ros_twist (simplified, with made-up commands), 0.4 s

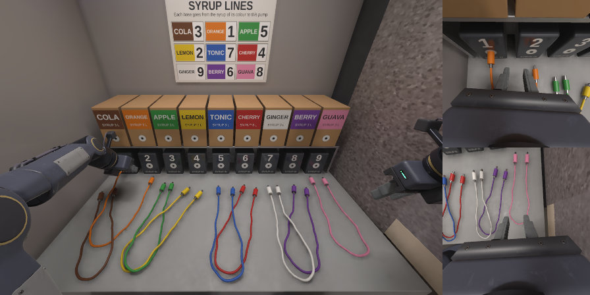R 341 -386 218, 42 0 -91, 0 -100 0, 30. L 603 372 85, 62 -7 -78, -11 -99 0, 30. Base. Head 0 31. Camera 62 0 514, 86 0 -52, 0 -100 0

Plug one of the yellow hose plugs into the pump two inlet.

right_twist: {linear: {x: 0.000, y: 0.000, z: 0.000}, angular: {x: 0.00, y: 0.00, z: 0.00}}
right_gripper: {position: 0.030}
left_twist: {linear: {x: -0.089, y: -0.210, z: 0.000}, angular: {x: 0.01, y: -0.03, z: -0.37}}
left_gripper: {position: 0.030}
cmd_vel: {linear: {x: 0.000, y: 0.000}, angular: {z: 0.000}}
head: {pan: 0.00, tilt: 0.00}
